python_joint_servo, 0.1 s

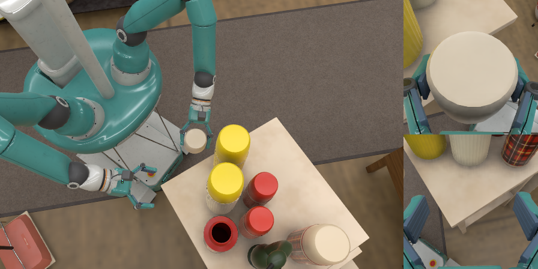R joints 15 5 141 109 26 18, 467 -194 157, 70 45 -55, 57 -82 5, 96. L joints -1 34 131 105 31 19, 463 17 66, 34 -75 -57, -86 -49 12, 77. Torso joints 522. Camera 704 -261 1094, -22 29 -93, 81 58 -1
right.servo_j([0.267, 0.091, 2.468, 1.908, 0.447, 0.317])
right.gripper.move(0.096)
left.servo_j([-0.014, 0.587, 2.295, 1.835, 0.544, 0.329])
left.gripper.move(0.077)
torso.move(0.522)

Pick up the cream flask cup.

right.servo_j([0.267, 0.092, 2.467, 1.907, 0.448, 0.318])
left.servo_j([-0.136, 0.681, 2.237, 1.981, 0.571, 0.232])
left.gripper.move(0.067)
